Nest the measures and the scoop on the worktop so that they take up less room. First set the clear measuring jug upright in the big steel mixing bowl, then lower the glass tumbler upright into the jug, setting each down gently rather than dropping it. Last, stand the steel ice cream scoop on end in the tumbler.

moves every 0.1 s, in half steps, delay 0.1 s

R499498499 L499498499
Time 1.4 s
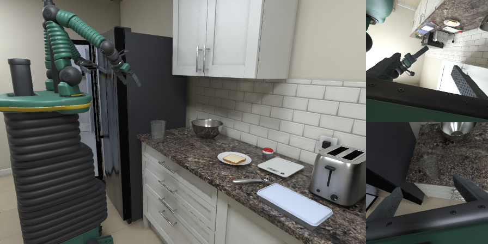C513 R426525585534573559583507444110e335436546 L354507637576529441562497578110e287435622

B500497498
B502491493
B503481487
B504471481
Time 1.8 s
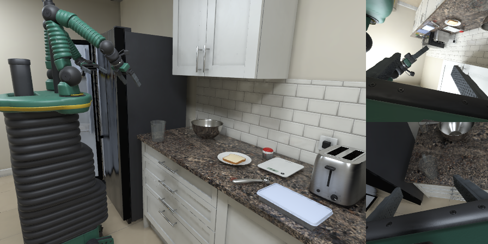C513 R427524583535573559582507443110e336436545 L355508636575529440563497578110e289435621

B505462475
B507455469
B507448464
B507443460
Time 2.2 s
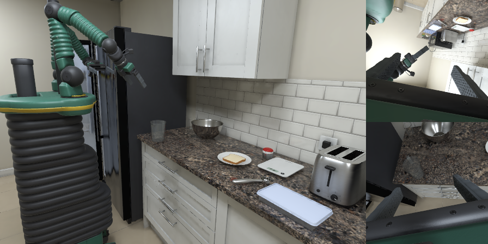C513 R441524560539573556577507436110e347436532 L374508619569529434570497572110e304435610

B508439457
B509436455
B508434454
B508434454
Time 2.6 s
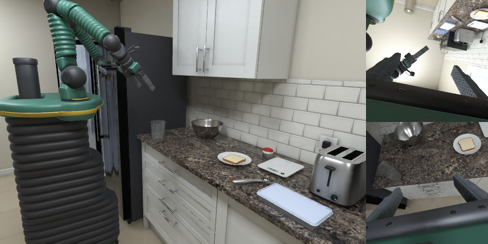C513 R461525518547573549566507426110e364436501 L404508586559529424580497560110e335435587

B508435454
B508437456
B508441459
B507446462
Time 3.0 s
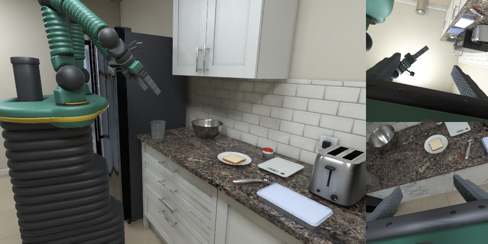C513 R472525482553573543557507418110e371436481 L423508556549529418586497550110e352435570

B506452466
B506459472
B505468478
B503477484
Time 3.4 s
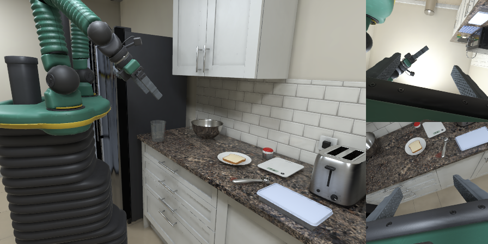C513 R477525449557573538548508413110e377436457 L437507528540530413591497541110e370435547

B502486490
B501495495
B502501494
B504503488
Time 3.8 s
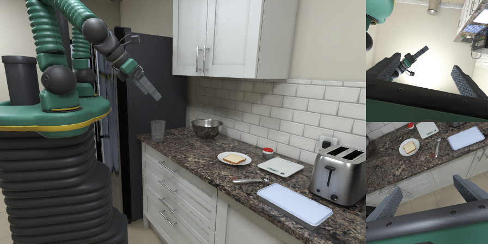C513 R477525444558573537546508412110e377436454 L439507524538529412592497539110e373435544

B507503479
B509504470
B511505462
B514507455
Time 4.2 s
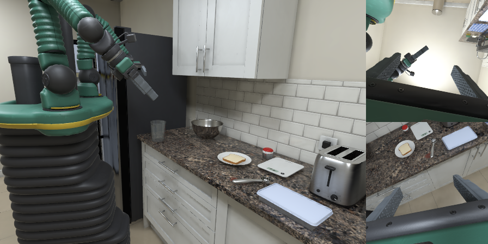C513 R476524440561573532539507408110e378436455 L443507523532529410595497532110e378435545

B517508448
B518509442
B520510436
B521511431
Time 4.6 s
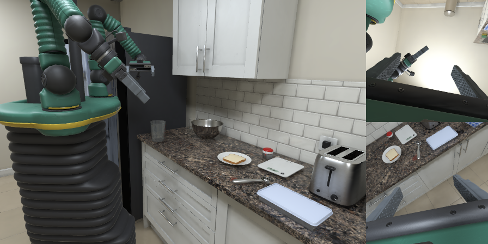C513 R472525426565573521524507403110e379436458 L454507513516529406599497516110e392435547

B523511427
B524511424
B525511421
B525512420
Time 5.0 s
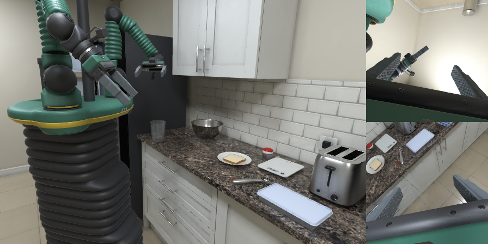C513 R464524411568573506501507400110e380436463 L466507500494529404600497493110e413435547

B525512420
B525512420
B525511421
B524511423
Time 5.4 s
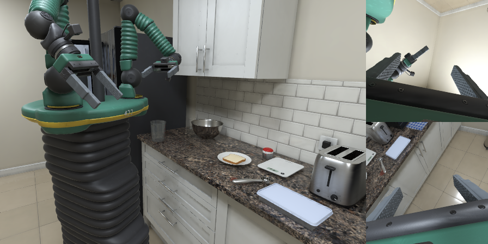C513 R451525397567573489476507403110e383436467 L475508482471529409595497468110e435435541

B523511427
B521510431
B520509436
B518509441
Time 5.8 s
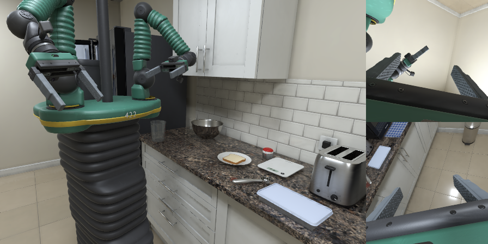C513 R436525386563573473453507412110e387436472 L480508463449529419584497446110e457435527

B516508447
B514507454
B512506462
B509505470
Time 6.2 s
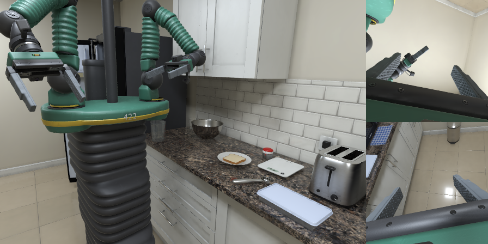C513 R426525381558573465442507419110e389436473 L480508452439529426576497435110e466435520

B507504478
B504502487
B502501495
hold
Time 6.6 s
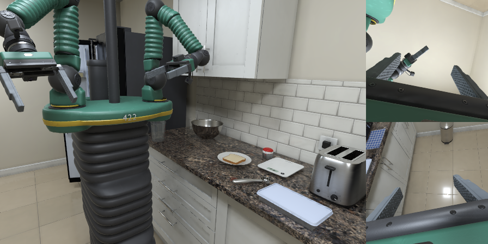C513 R422525380556573461437507422110e390436474 L480508447435529430572497431110e470435515

hold
hold
hold
hold
R499502501 L499502501
